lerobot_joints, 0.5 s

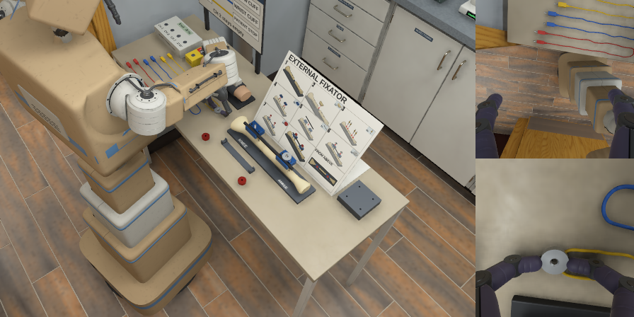R joints 79 2 -112 59 -66 1 63, 426 -123 -3, -1 0 -100, 6 100 0, 26, tips 0 -22 129, 0 21 129. L joints 146 41 -118 127 -75 38 -100, 298 283 326, 0 0 -100, 0 -100 0, 126, tips 0 75 146, 0 -74 147. Torso joints 591. Base. Camera -338 -888 1215, 43 38 -82, 66 -76 0
{"right_j1.pos": 79.0, "right_j2.pos": 1.8, "right_j3.pos": -111.5, "right_j4.pos": 59.0, "right_j5.pos": -65.6, "right_j6.pos": 1.1, "right_j7.pos": 63.3, "right_grip.pos": 20, "right_thumb_x.pos": 0.0, "right_thumb_y.pos": -21.8, "right_thumb_z.pos": 129.1, "right_index_x.pos": 0.0, "right_index_y.pos": 20.6, "right_index_z.pos": 129.4, "left_j1.pos": 145.9, "left_j2.pos": 41.3, "left_j3.pos": -118.2, "left_j4.pos": 126.8, "left_j5.pos": -75.1, "left_j6.pos": 38.5, "left_j7.pos": -99.7, "left_grip.pos": 100, "left_thumb_x.pos": 0.0, "left_thumb_y.pos": 74.6, "left_thumb_z.pos": 146.0, "left_index_x.pos": 0.0, "left_index_y.pos": -74.1, "left_index_z.pos": 146.5, "t1.pos": 590.9, "forward.pos": 0.0, "left.pos": 0.0, "turn_left.pos": 0.0}

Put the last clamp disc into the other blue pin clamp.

{"right_j1.pos": 83.5, "right_j2.pos": 7.2, "right_j3.pos": -111.8, "right_j4.pos": 69.3, "right_j5.pos": -66.2, "right_j6.pos": 1.4, "right_j7.pos": 58.0, "right_grip.pos": 8, "right_thumb_x.pos": 0.0, "right_thumb_y.pos": -18.4, "right_thumb_z.pos": 128.1, "right_index_x.pos": 0.0, "right_index_y.pos": 15.3, "right_index_z.pos": 128.0, "left_j1.pos": 146.0, "left_j2.pos": 41.2, "left_j3.pos": -118.1, "left_j4.pos": 126.8, "left_j5.pos": -75.2, "left_j6.pos": 38.6, "left_j7.pos": -99.6, "left_grip.pos": 100, "left_thumb_x.pos": 0.0, "left_thumb_y.pos": 74.6, "left_thumb_z.pos": 146.0, "left_index_x.pos": 0.0, "left_index_y.pos": -74.1, "left_index_z.pos": 146.5, "t1.pos": 590.0, "forward.pos": 0.1, "left.pos": 0.2, "turn_left.pos": 0.0}
